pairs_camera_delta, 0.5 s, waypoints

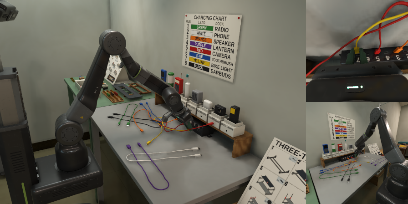R 191 135 1271, 46 71 53, -47 -31 82, 15. Base. Camera 610, 1 -93 -36

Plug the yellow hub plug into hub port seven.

position x=+14 y=-2 z=+8 rotation rx=+0.7 ry=+0.3 rz=-0.7 grip=-14 | base forward=+0 left=+0 turn_left=+0.0
